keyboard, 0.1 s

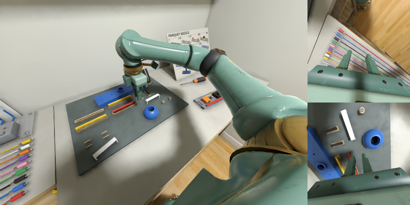R -72 310 363, 2 100 0, 57 -1 -82, 20. L -470 245 -44, 0 100 1, -51 0 -86, 43. Base. Head -37 44. Camera 404, 0 70 72, 100 0 0

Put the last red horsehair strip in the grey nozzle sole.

R> a19 f4 s2
